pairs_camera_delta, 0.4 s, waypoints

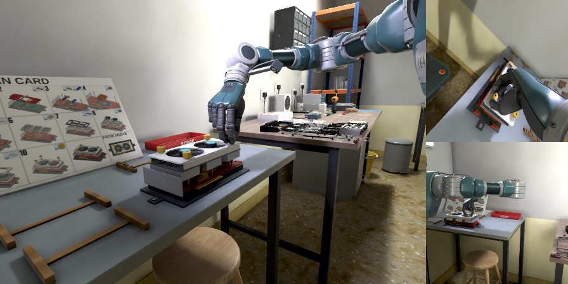R 48 -13 581, 3 98 22, -48 20 -85, 19, tips 15 30 124, 24 64 125, 6 63 125, -10 40 66, -21 39 59. Base. Camera 213, -3 -98 -22

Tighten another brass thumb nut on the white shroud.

position x=+0 y=+1 z=-1 rotation rx=+0.1 ry=+9.0 rz=+1.9 grip=-10 thumb thumb_x=+0 thumb_y=+3 thumb_z=+0 index index_x=+0 index_y=-6 index_z=+0 middle middle_x=+0 middle_y=-5 middle_z=+0 ring ring_x=+0 ring_y=+0 ring_z=+0 little little_x=+0 little_y=+0 little_z=+0 | base forward=+0 left=+0 turn_left=+0.0
